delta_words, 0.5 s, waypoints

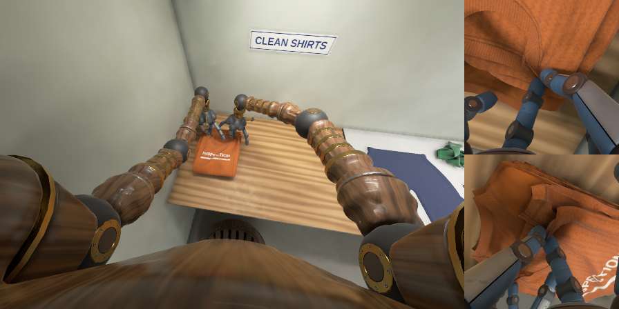R 4 872 650, -17 98 -8, -49 -16 -86, 0, tips 0 -5 181, 116 0 177, 0 12 184, -116 0 177. L -160 874 683, 5 98 -20, -57 -14 -81, 0, tips 0 11 182, 125 0 173, 0 -7 183, -120 0 175. Base. Head 5 60. Camera 1770, 0 87 49, 100 0 0

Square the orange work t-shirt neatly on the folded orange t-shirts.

R up 4t500531481i500500500m500455467r499500500 L up 5t500468479i493500503m500544468r504500502 B500500500
